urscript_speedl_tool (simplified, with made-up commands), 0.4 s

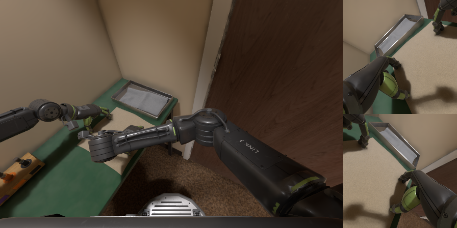R -156 538 263, 1 100 2, 34 -3 94, 78, tips 15 0 124, 24 93 125, 6 93 125, -10 41 66, -21 39 59. L -331 539 361, 1 100 0, -59 1 -81, 78, tips 15 0 124, 24 -93 126, 7 -93 125, -10 -40 66, -21 -39 59. Base. Head 0 52. Camera 553, 0 79 62, 100 0 0

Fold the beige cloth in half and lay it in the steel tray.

right: speedl(in_tool([0.000, -0.001, 0.001, 0.00, 0.00, 0.00]), a=5)
right: rq_move(82)
right: set_thumb([0.001, 0.022, 0.000])
right: set_index([0.000, -0.024, 0.001])
right: set_middle([0.000, -0.023, 0.000])
right: set_ring([0.000, 0.000, 0.000])
right: set_little([0.000, 0.000, 0.000])
left: speedl(in_tool([0.001, 0.000, 0.002, 0.00, 0.00, 0.00]), a=5)
left: rq_move(82)
left: set_thumb([-0.001, -0.023, 0.000])
left: set_index([0.000, 0.021, 0.000])
left: set_middle([0.000, 0.021, 0.000])
left: set_ring([0.000, 0.000, 0.000])
left: set_little([0.000, 0.000, 0.000])
set_base([0.000, 0.000, 0.000])
set_head([0.00, 0.00])
